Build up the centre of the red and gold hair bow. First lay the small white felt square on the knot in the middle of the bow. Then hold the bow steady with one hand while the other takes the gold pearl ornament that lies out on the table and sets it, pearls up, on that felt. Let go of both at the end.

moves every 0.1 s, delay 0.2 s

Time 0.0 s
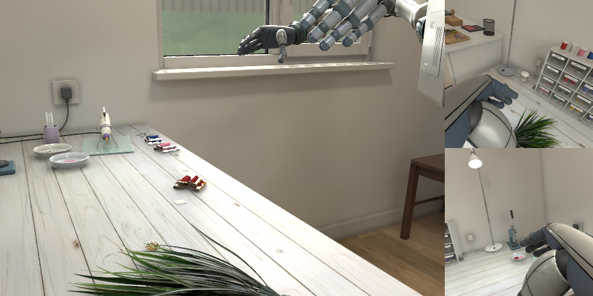C515 R526510542463559428407470523093t515490622i521603619m504605623r487605619l472601598e640470610 L527495393431570519517490598093t515510622i521397619m504395623r487394619l472398598e622513371

hold
Lm500501500
Li498500500m500515501r500508502l500502501
Li496500500m500539494r500536501l501519507
Li495500500m501558477r501558485l504543503
Lm502552466r503561465l509561482
Lm502531470r504540462l509549468
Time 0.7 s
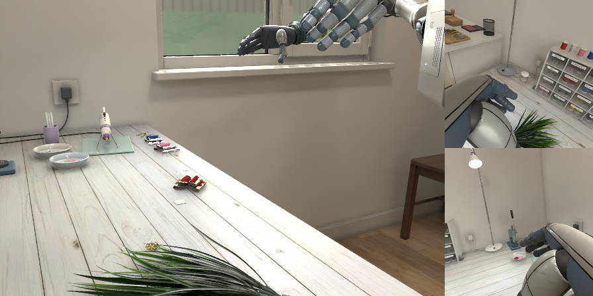C515 R526510542463559428407470523093t515490622i521603619m504605623r487605619l472601598e640470610 L527495393431570519517490598086t515510622i519397619m504421622r487416622l472409603e622513371

Li499500500r503517471l507527470
Lm501503493l503508483
hold
Rt507504501i500503499m500501500 Lr500501497
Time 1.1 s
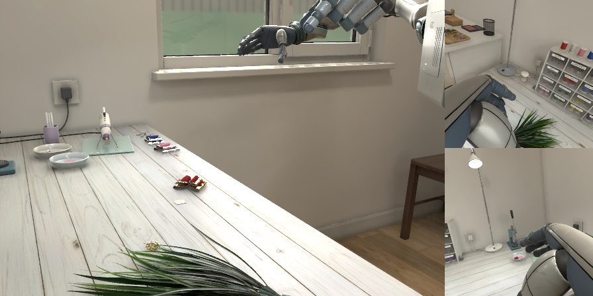C515 R526510542463559428407470523093t515490622i521603619m504605623r487605619l472601598e640470610 L527494393431570519517490598065t515510622i516397619m506463589r491468582l481466575e622513371

Rt534523501i501509496m500510498r500504498 Ll501500499
Rt556553489i503523487m500522492r498514493l497504497 Ll501500499
Rt552579469i505530479m500531485r497523486l494509493
Rt517588454i504527478m501530481r496529478l491515487
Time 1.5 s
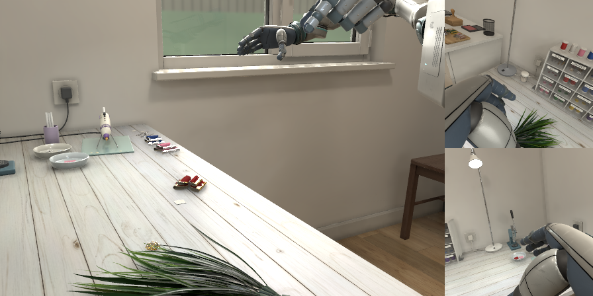C515 R526510542463559428407470523089t547510623i522613615m504615621r487610617l471602598e640470610 L527495393431570519517490598065t515510622i516397619m506463587r491469579l482468571e622513371

Rt487568459i503515485m501520485r497521483l491515485
Rt479537477i501503497m500511491l495506493
Rt486512494i501498502m500504497r499505494l498502498
Rt495497506i501491509m500482514r500495505l500498502
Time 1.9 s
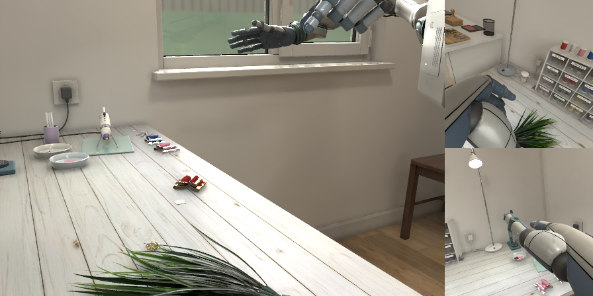C515 R526510542463559428407470523031t567596578i526639594m505644603r483638597l462618585e640470610 L527495393431570519517490598065t515510622i516397619m507463587r491469579l482468571e622513371

Rt492489513i502485513m500425520r502450523l502479515
Rt484482516i502481515m501392488r506403506l511438515
Rt477484512i502485511m501406459r508401473l517420490
Rt480489507i501491506m501452458r502434455l516433469
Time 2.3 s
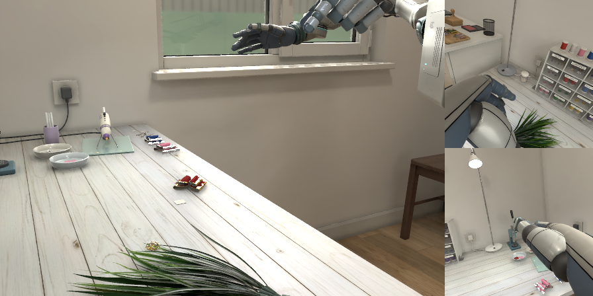C515 R526510542463559428407470523005t554595585i528627605m504602624r484613614l462607594e640470610 L527495393431570519517490598065t515510622i516397619m507463587r491469579l482468571e622513371

Rt490496500i500492504r501475462l512468468
Rt497496500m500497491l506492484
Rt500496501m500499493l502499495 Lt500499500i500501500
Rt500496503m500499494r500499497l501499497 L496504501497503500500t500488500i499511503
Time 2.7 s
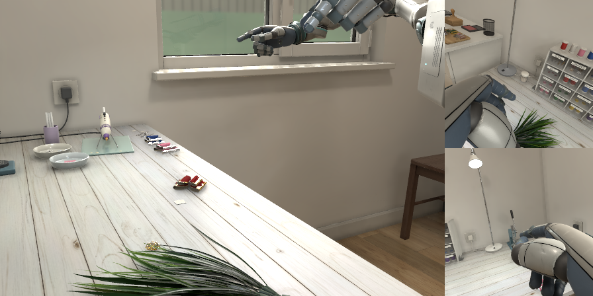C515 R526510542463559428407470523000t533582593i529612615m505530580r491527572l480529571e640470610 L527495393431570519517490598065t515510622i516397619m507463587r491469579l482468571e622513371

Rt500498502i500499500r500500497l502500497 L491509503494507499500
Rr500500498 L484516507489511499500t500489500i500508502
Rl502500498 L477523510484516499500t500492496i500507499
Rl501500498 L474527512481519498500t500489488i500511490
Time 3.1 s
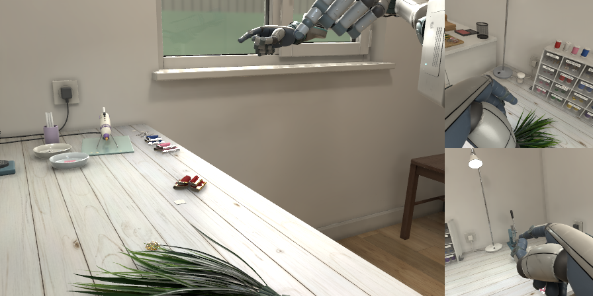C515 R526510542463559428407470523000t533578595i529610616m505529574r492526569l481529568e640470610 L525497394433571519524496597050t515500622i515406621m507463587r491469579l482468571e623514371

Rl501500498 L474529514481520498500t500490487i501513484
Rl501500498 L475529516481520498500t501490488i502510485
Rl501500498 L476528518481520499500t502488492i502509492
L476529519481520499500t502488495i502510498
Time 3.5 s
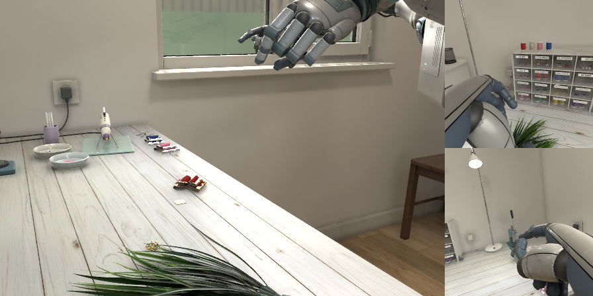C515 R526510542463559428407470523000t533578595i529610615m505529574r492526568l481529566e640470610 L514509400440578516550521584031t515487611i515420610m507463587r491469579l482468571e623515371

L477529520481520498500t500496499i500503499r500500499
L478529521480520498500t500491497i501510496m500502496r500501496l501500497
L479529522481520499500t500499499i500504499m500500499r500500499l501500500
L481529522481520499500t501492497i502510497m500501497r500501497l501500498
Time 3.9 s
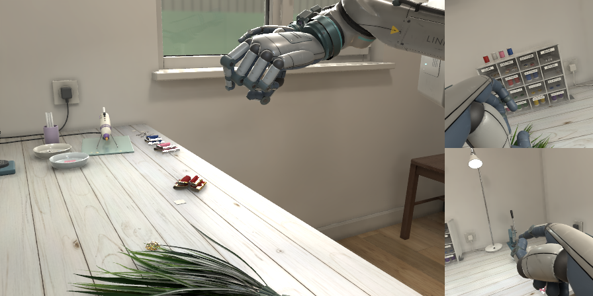C515 R526510542463559428407470523000t533578595i529610615m505529574r492526568l481528565e640470610 L504522408446584509572540556016t517477605i517428605m507463587r491469578l482468571e620512371

L482529523481520498500t500501500i499498502m500499502r500500501l500500502
L483529525481520498500t500497499i500503499m499500500r500500499l501500500
L484529525481520498500t500503501i499496502m500499502r500499501l500500502
L485529525481520498500
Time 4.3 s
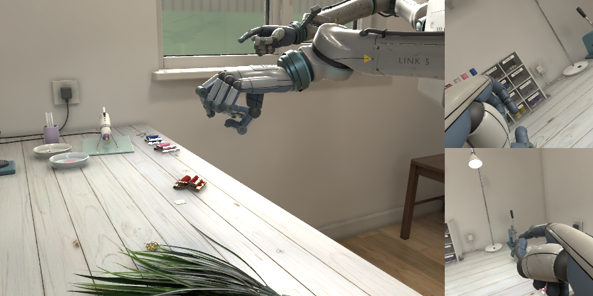C515 R526510542463559428407470523000t533578595i529610615m505529574r492526568l481528565e640470610 L494536419450587498586550514008t517472603i518434604m506464585r491469577l482468570e610504370

L486529525481520498500r500500501
L487528525481520498500
L488529525481520498500i500499500
L489528525481520499500
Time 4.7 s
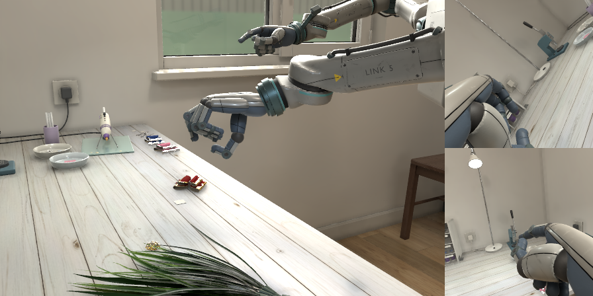C515 R526510542463559429407470523000t533578595i529610615m505529574r492526568l481528565e640470610 L488549430451586487585545473011t517474604i517432605m507463586r492469578l481468571e596495374

L490528525482519498500
L491528525481519498500
L491526524481519498500
L492525524482520498500
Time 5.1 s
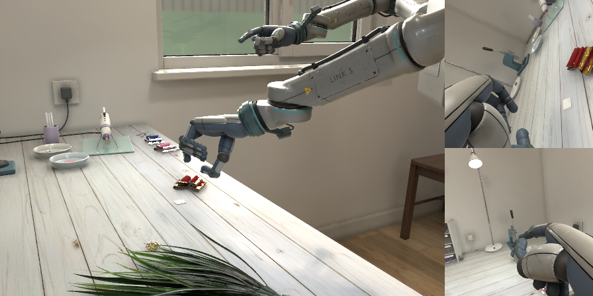C515 R526510542463559429407470523000t533578595i529610615m505529574r492526568l481528565e640470610 L484560439448583478575532442012t517474604i518431605m507463586r492469578l481468571e584490380

L492525524482520498500
L493521520484517498500
L495515516487513499500
L497508510492507499500
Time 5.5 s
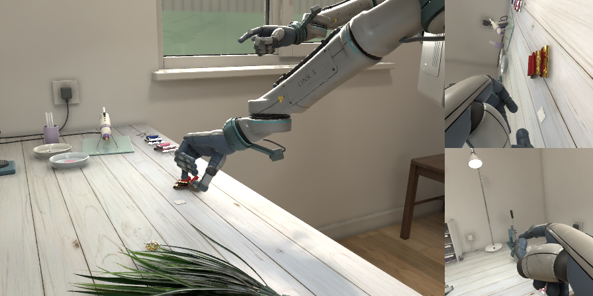C515 R526510542463559429407470523000t533578595i529610615m505529574r492526568l481528565e640470610 L480571449443577471554509417012t517474604i518431605m507463586r492469578l481468571e571485392

hold
L500500500500501500500
hold
hold
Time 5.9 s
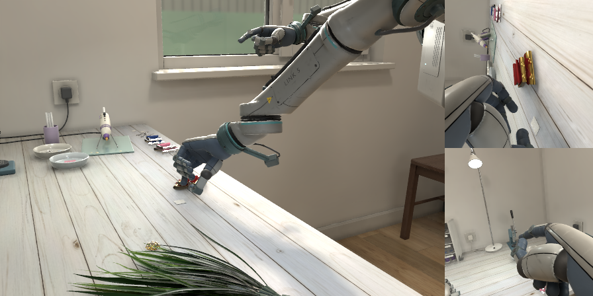C515 R526510542463559428407470523000t533578595i529610615m505529574r492526568l481528565e640470610 L478574453441574469547500412012t517474604i518431605m507463586r492469578l481468571e565482399

L497503498
L493508495
L491511493
L492509493
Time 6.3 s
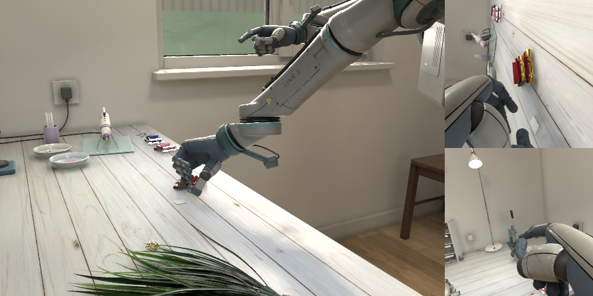C515 R526510542463559428407470523000t533578595i529610615m505529574r492526568l481528565e640470610 L477575452440574469546500411012t517474604i518431605m507463586r492469578l481468571e565483399

L495504496
L498503498
L500503500
hold
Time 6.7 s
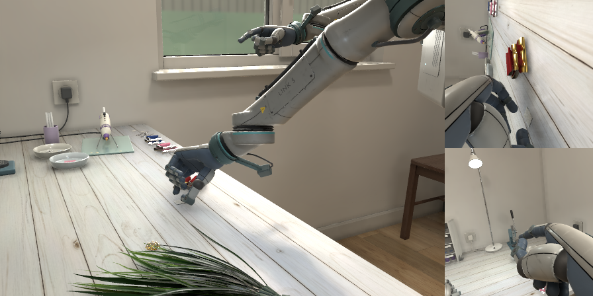C515 R526510542463559428407470523000t533578595i529610615m505529574r492526568l481528565e640470610 L475578450440574469546500411012t517474604i518431605m507463586r492469578l481468571e564487400

L499501500
L500501500
L500501500
L500502500
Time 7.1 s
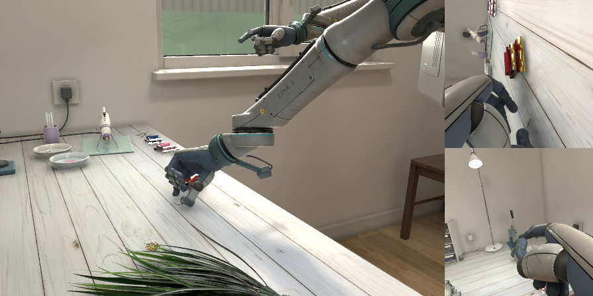C515 R526510542463559428407470523000t533578595i529610615m505529574r492526568l481528565e640470610 L474579450440574469546500411012t517474604i518431605m507463586r492469578l481468571e564487400

L500502500
L500502500t500499500i500501500
Lt500495500i500505500
hold
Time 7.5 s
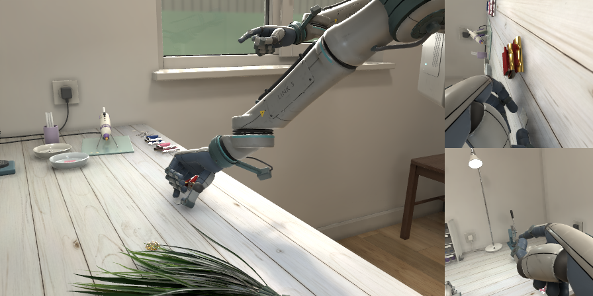C515 R526510542463559428407470523000t533578595i529610615m505529574r492526568l481528565e640470610 L474580450440574469546500411012t517474604i518431605m507463586r492469578l481468571e563488400

Li501505500
Lt500498500i501505499
Li501505499
Lt500503500i501505499
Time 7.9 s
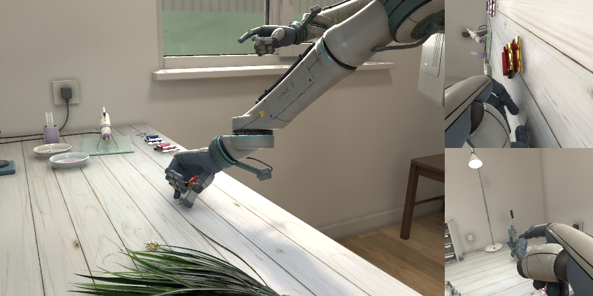C515 R526510542463559428407470523000t533578595i529610615m505529574r492526568l481528565e640470610 L474580450440574469546500411004t517469604i518436605m507463586r492469578l481468571e563488400

Li500505499
Li500505499
Li501505499
Lt500499500i500501500
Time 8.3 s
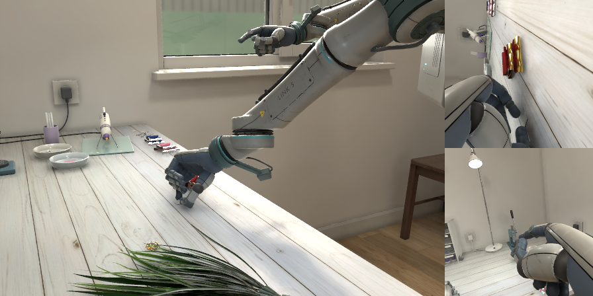C515 R526510542463559428407470523000t533578595i529610615m505529574r492526568l481528565e640470610 L474580450440574469546500411003t517471604i519442604m507463586r492469578l481468571e563488400

Lt500495499i500502498m500501498r500501497l501500498
Lt500495500i500502499m499500500r500500499l501499500
Lt500495500
Lt500495500m500500501r500500501
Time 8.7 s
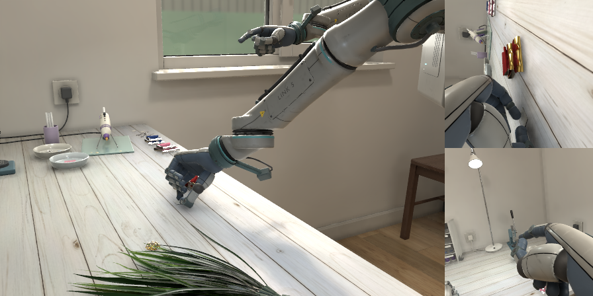C515 R526510542463559428407470523000t533578595i529610615m505529574r492526568l481528565e640470610 L474580450440574469546500411000t517469604i520446603m507464586r492469577l482468570e563488400

Lt500495500
L500501500t500495500
Lt500495500
L500501500t500496500
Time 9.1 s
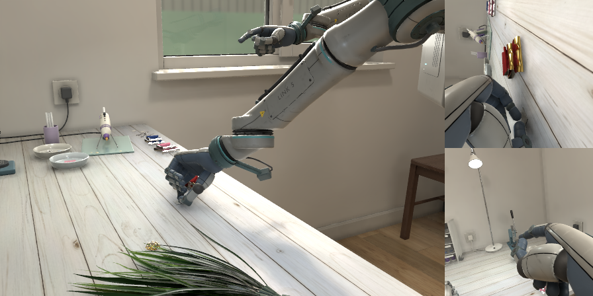C515 R526510542463559428407470523000t533578595i529610615m505529574r492526568l481528565e640470610 L474580450440574469546500411000t517462604i520447602m506464586r492469578l482467570e563488400

Lt500497500
Lt500497500
hold
Lt501499500
Lt501500498i500503498m500500499r500500498l501500499
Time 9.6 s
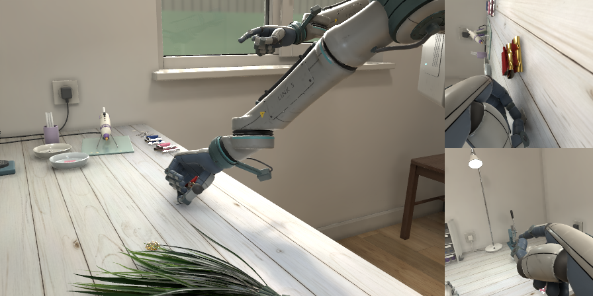C515 R526510542463559428407470523000t533578595i529610615m505529574r492526568l481528565e640470610 L474580450440574469546500411000t517459604i520447603m507464586r492469578l482467570e563488400

L500499500m500501496r500501496l501501497
L500498500m500502496l501501496
L500497501t501500499i500501499l501501498
Lt500504501i499494501m500500501r499500500l500500501
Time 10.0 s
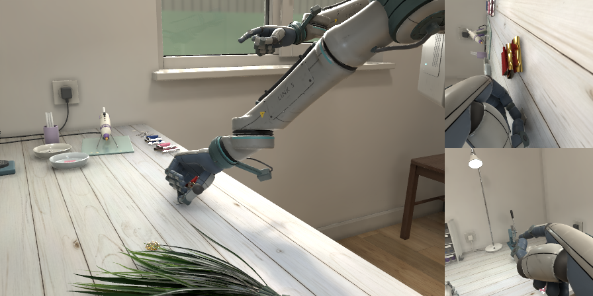C515 R526510542463559428407470523000t533578595i529610615m505529574r492526568l481528565e640470610 L475580450440574469546500411000t517459604i520447602m507464585r492469577l482468569e563488400

Lt500510501i498486503m500499503r500499502
Lt500512500i498484503r500499503l500499502
Lt500509500m500499503l500499502
Lt500506501l500499502
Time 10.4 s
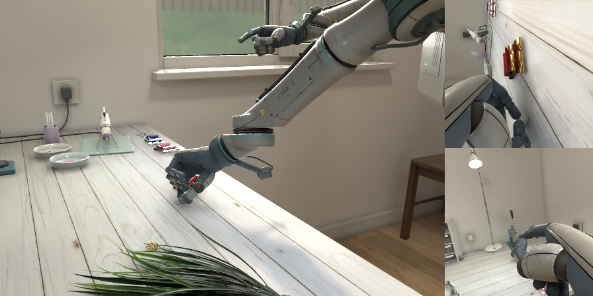C515 R526510542463559428407470523000t533578595i529610615m505529574r492526568l481528565e640470610 L475579450440574469546500411000t517463604i519442603m507465584r491469576l482469568e563487400

Lt500503500
hold
hold
hold
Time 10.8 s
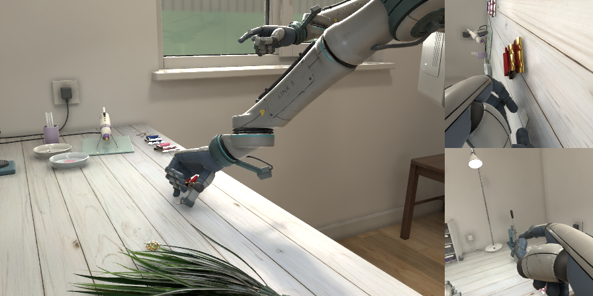C515 R526510542463559428407470523000t533578595i529610615m505529574r492526568l481528565e640470610 L475579450440574469546500411011t517474604i518431605m507464587r492469578l482468570e563487400

hold
L500502500
L500505500501501500500
L499505500
L500504500
hold
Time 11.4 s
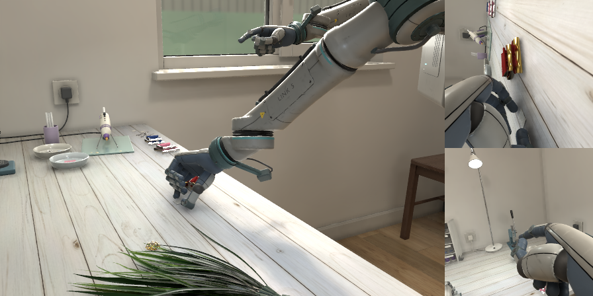C515 R526510542463559428407470523000t533578595i529610615m505529574r492526568l481528565e640470610 L474581450440574471545501411011t517474604i518431604m507464587r492469578l482468570e563489400

Li499499501
L500502500
Lt501500501
hold
Li500499502
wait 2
Lt501495500i501504500
Li500505500
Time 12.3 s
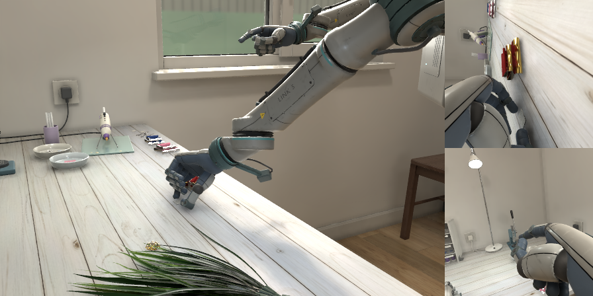C515 R526510542463559428407470523000t533578595i529610615m505529574r492526568l481528565e640470610 L474580450440574471545501411011t517474604i518432605m507464587r492469578l482468570e563489399

Lt500495500i500505499
L500502499i501505499
Li501505499
Lt500498500i501505499
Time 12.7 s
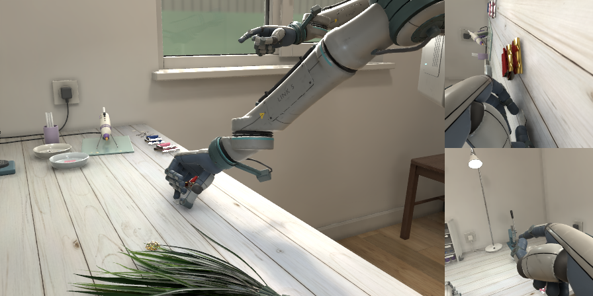C515 R526510542463559428407470523000t533578595i529610615m505529574r492526568l481528565e640470610 L474580451440574471545501411005t517469604i518435605m507464587r492469578l482468570e563489400

Lt500498500i500505499
Lt500497500i500505499
Lt500501499i500501499
Lt501498498i501503498m500501497r500501497l501501499
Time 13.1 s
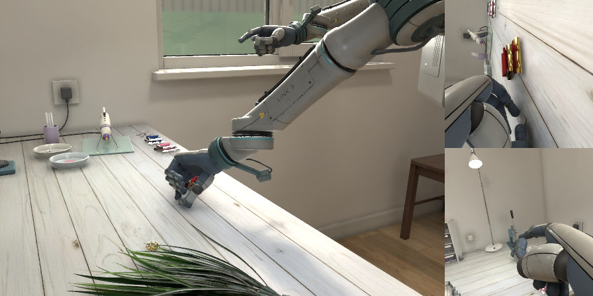C515 R526510542463559428407470523000t533578595i529610615m505529574r492526568l481528565e640470610 L474580451440574471545501411000t517467604i518439605m507464587r492469578l482468570e563489400

L500503499m500502496r500501496l501501496
Lt501497499i501504499m500502496r500501496
Lm500502496r500501496l501501496
Lm500502496r500501496l501501496
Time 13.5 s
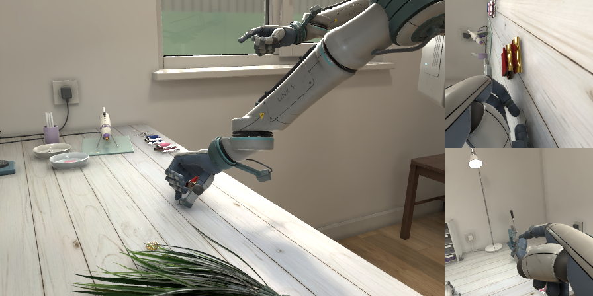C515 R526510542463559428407470523000t533578595i529610615m505529574r492526568l481528565e640470610 L474580450440574471545501411000t518467604i519439604m507466583r492470575l482469567e563489400

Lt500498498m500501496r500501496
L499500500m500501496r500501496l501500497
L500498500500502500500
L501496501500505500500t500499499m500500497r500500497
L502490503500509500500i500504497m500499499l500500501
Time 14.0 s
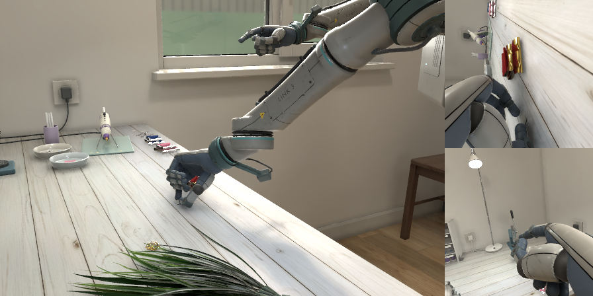C515 R526510542463559428407470523000t533578595i529610615m505529574r492526568l481528565e640470610 L474580450440575471545501411000t518466604i519439605m507467578r492471571l483469562e564489399

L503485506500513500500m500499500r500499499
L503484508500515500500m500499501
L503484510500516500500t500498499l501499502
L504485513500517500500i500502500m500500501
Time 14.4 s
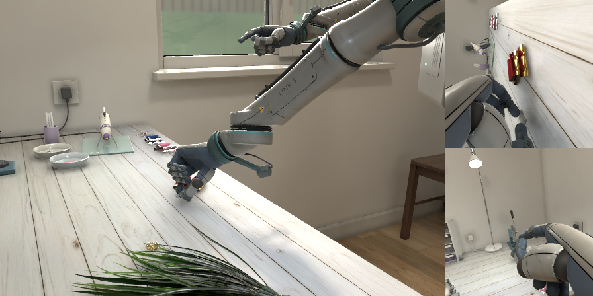C515 R526510542463559428407470523000t533578595i529610615m505529574r492526568l481528565e640470610 L475575453436574481530501405000t518466604i519441603m507467577r492471570l483469562e566486396

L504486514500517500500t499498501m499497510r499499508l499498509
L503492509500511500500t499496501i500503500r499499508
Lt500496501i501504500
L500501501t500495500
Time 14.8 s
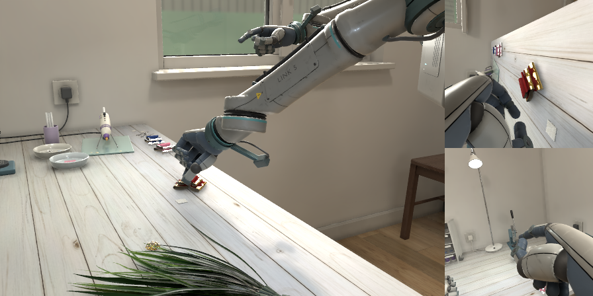C515 R526510542463559428407470523000t533578595i529610615m505529574r492526568l481528565e640470610 L477569459433574496506500400000t518464604i519444603m506465582r492470574l482469566e567485395

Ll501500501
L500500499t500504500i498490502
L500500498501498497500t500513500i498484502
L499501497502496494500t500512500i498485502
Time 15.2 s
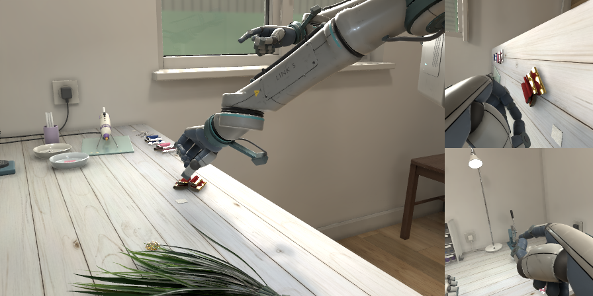C515 R526510542463559428407470523000t533578595i529610615m505529574r492526568l481528565e640470610 L477569459433574497505501400000t517460604i520447603m506464587r491469578l482468571e567486395

L498502495502494492500t500510501
L497503493503492489500t500505500i499497500
L497504493503491488500
L498504493503491488500t500501499
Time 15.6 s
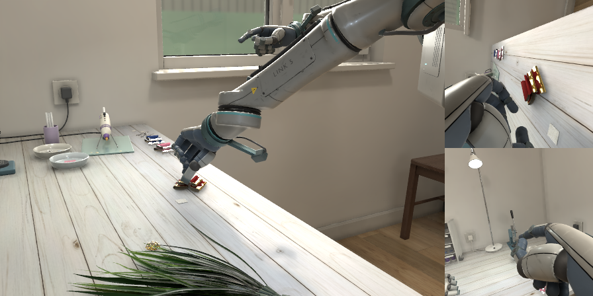C515 R526510542463559428407470523000t533578595i529610615m505529574r492526568l481528565e640470610 L477570457441581495512503401011t517473605i518431605m506463587r491469578l482468571e565482399

L497503493503490488500
L497503493504491488500
L497504493504491488500
L497504492503491489500
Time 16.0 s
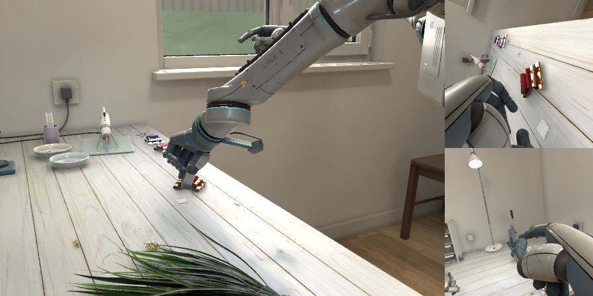C515 R526510542463559428407470523000t533578595i529610615m505529574r492526568l481528565e640470610 L476572454458590492527504404012t518474604i517430605m506463587r491469578l482468571e562478405

L498503494502493491500
L499502496502496494500
L500501498501498497500
L500500499500499499500
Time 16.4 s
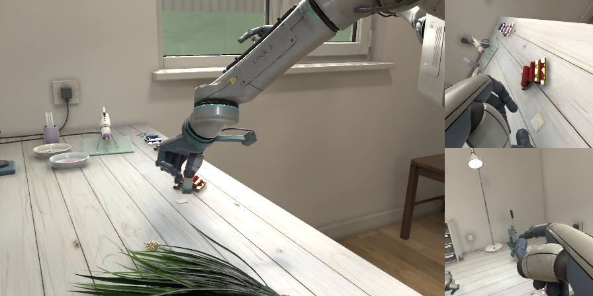C515 R526510542463559428407470523000t533578595i529610615m505529574r492526568l481528565e640470610 L476573451472596493538504407012t518474604i517430605m506463587r491469578l482468571e560477409

hold
hold
L500502501
L501507502
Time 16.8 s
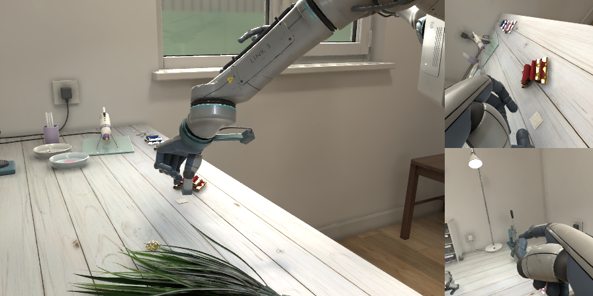C515 R526510542463559428407470523000t533578595i529610615m505529574r492526568l481528565e640470610 L476574450475597493540504408012t518474604i517430605m506463587r491469578l482468571e560477409

L501511502
L501513502500499500500
L501514501
L501512501
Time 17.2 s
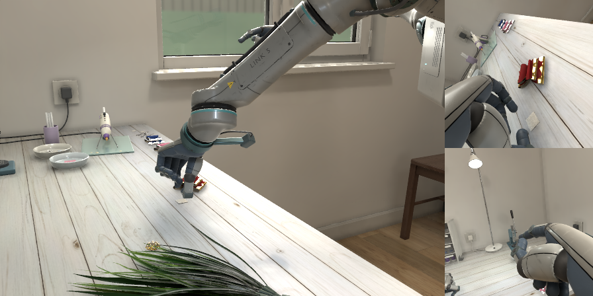C515 R526510542463559428407470523000t533578595i529610615m505529574r492526568l481528565e640470610 L476577451475597493540503408012t518474604i517430605m506463587r491469578l482468571e559480410

L501510500
L500507500
L500505500
hold
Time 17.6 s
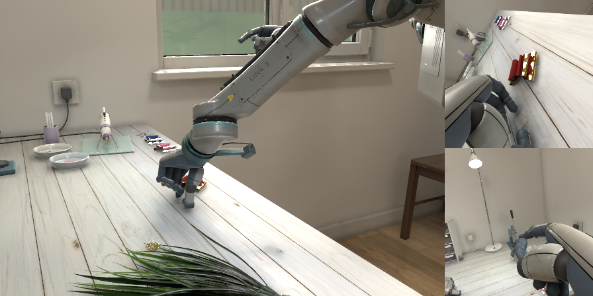C515 R526510542463559428407470523000t533578595i529610615m505529574r492526568l481528565e640470610 L476581452475597493541504409012t517474604i518431605m506463587r491469578l482468571e558483410

L500503499
hold
Li500499502
Lt500500501
